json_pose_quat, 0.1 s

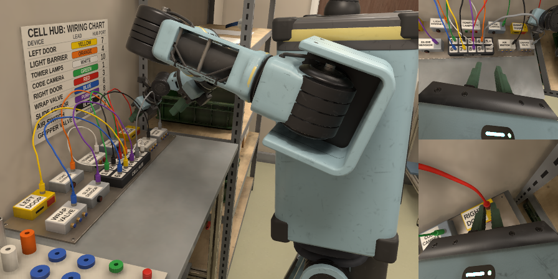R 742 -322 77, 64 -5 -77, -8 -100 0, 12. L 434 -102 222, 65 -6 -75, -8 -100 1, 30. Base. Camera -64 846 546, 35 -86 -36, -91 -40 6
{"right": {"position": [0.742, -0.322, 0.077], "rotation": [0.014, 0.939, -0.036, 0.341], "gripper": 0.012}, "left": {"position": [0.434, -0.102, 0.222], "rotation": [0.018, 0.936, -0.036, 0.351], "gripper": 0.030}, "base": [0.000, 0.000, 0.000]}

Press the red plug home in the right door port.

{"right": {"position": [0.742, -0.323, 0.069], "rotation": [0.014, 0.940, -0.036, 0.340], "gripper": 0.000}, "left": {"rotation": [0.018, 0.936, -0.036, 0.350]}}
